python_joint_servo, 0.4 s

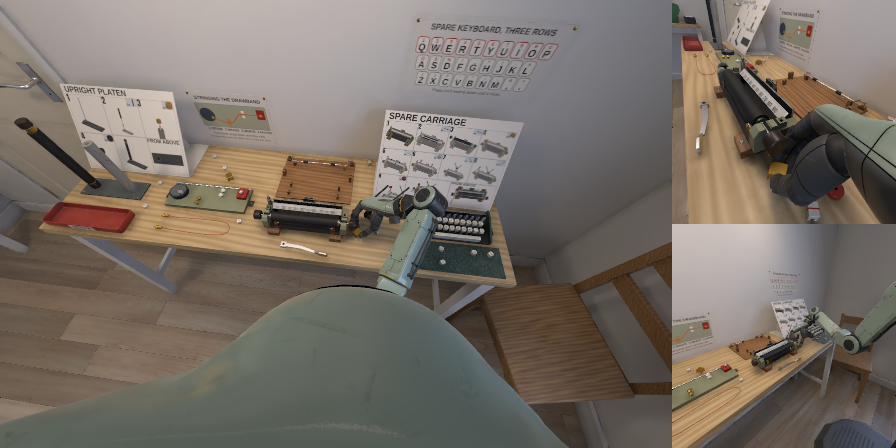R joints 21 19 92 48 -107 -37, 556 -1 23, -31 35 -89, 74 67 0, 16, tips 19 38 148, 31 73 150, 9 75 149, -13 49 72. Torso joints 571. Base. Camera 99 10 758, 54 8 -84, 15 -99 0
arm.servo_j([0.359, 0.327, 1.602, 0.834, -1.871, -0.644])
arm.gripper.move(0.016)
arm.move_thumb(0.019, 0.038, 0.148)
arm.move_index(0.031, 0.073, 0.150)
arm.move_middle(0.009, 0.075, 0.149)
arm.move_ring(-0.013, 0.049, 0.072)
torso.move(0.571)
base.move(0.000, 0.000, 0.000)

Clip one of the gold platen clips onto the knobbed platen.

arm.servo_j([0.385, 0.351, 1.577, 0.835, -1.891, -0.662])
arm.gripper.move(0.001)
arm.move_thumb(0.021, 0.057, 0.142)
arm.move_index(0.029, 0.062, 0.147)
arm.move_middle(0.008, 0.066, 0.146)
arm.move_ring(-0.013, 0.050, 0.069)
